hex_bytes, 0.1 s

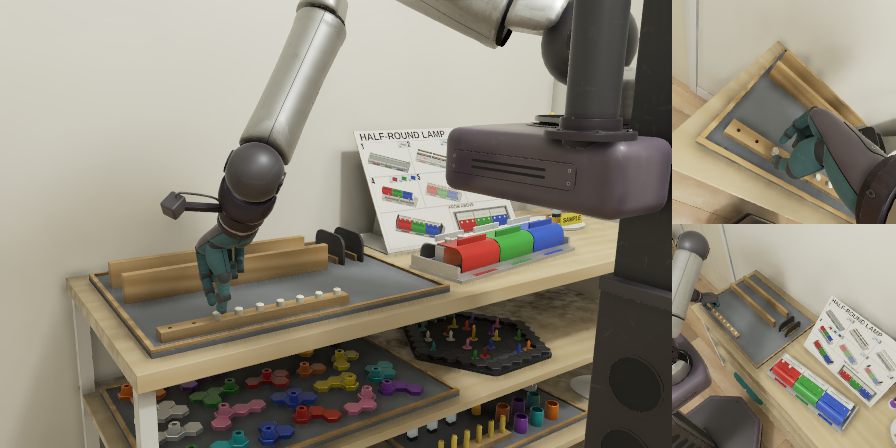R -177 317 879, 0 100 0, -54 0 84, 10, tips 15 29 124, 15 65 126, 7 43 74, -10 40 66, -21 39 59. Base. Camera 369, 0 22 98, 100 -1 0

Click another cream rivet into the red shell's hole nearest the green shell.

801800831800800800E55800800800800800800800800800800800800800800800800800800
